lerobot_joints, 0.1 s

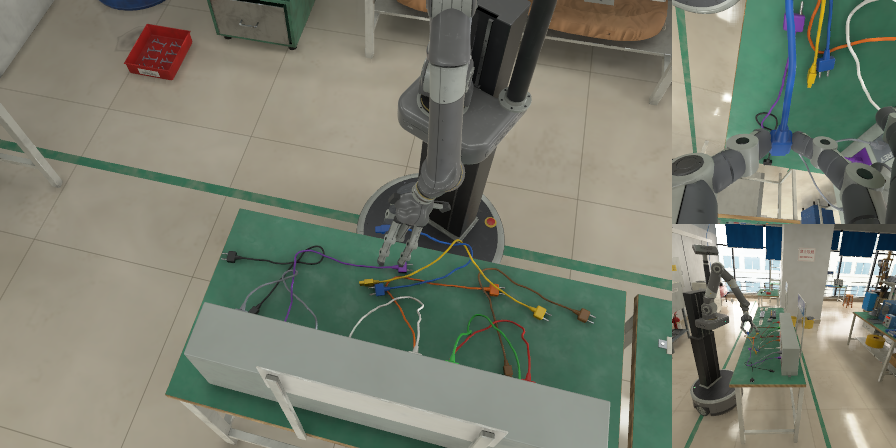R joints -17 14 17 140 -66 41 29, 427 97 1013, 29 -31 -91, 75 66 1, 14, tips 0 -23 174, 30 95 176, 0 15 178, -30 102 174. Torso joints 843. Base. Camera 1091 554 2471, -35 -35 -87, -64 77 -5
{"j1.pos": -16.8, "j2.pos": 13.7, "j3.pos": 16.5, "j4.pos": 139.8, "j5.pos": -65.8, "j6.pos": 41.2, "j7.pos": 29.3, "grip.pos": 9, "thumb_x.pos": 0.0, "thumb_y.pos": -22.7, "thumb_z.pos": 174.4, "index_x.pos": 30.3, "index_y.pos": 94.7, "index_z.pos": 176.2, "middle_x.pos": 0.0, "middle_y.pos": 14.9, "middle_z.pos": 177.6, "ring_x.pos": -30.3, "ring_y.pos": 102.0, "ring_z.pos": 174.0, "t1.pos": 842.7, "forward.pos": 0.0, "left.pos": 0.0, "turn_left.pos": 0.0}

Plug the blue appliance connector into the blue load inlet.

{"j1.pos": -16.7, "j2.pos": 13.7, "j3.pos": 16.5, "j4.pos": 139.8, "j5.pos": -65.7, "j6.pos": 41.2, "j7.pos": 29.2, "grip.pos": 0, "thumb_x.pos": 0.0, "thumb_y.pos": 11.7, "thumb_z.pos": 156.8, "index_x.pos": 30.3, "index_y.pos": 94.7, "index_z.pos": 176.1, "middle_x.pos": 0.0, "middle_y.pos": -36.2, "middle_z.pos": 141.6, "ring_x.pos": -30.3, "ring_y.pos": 107.7, "ring_z.pos": 170.0, "t1.pos": 842.6, "forward.pos": 0.0, "left.pos": 0.0, "turn_left.pos": 0.0}
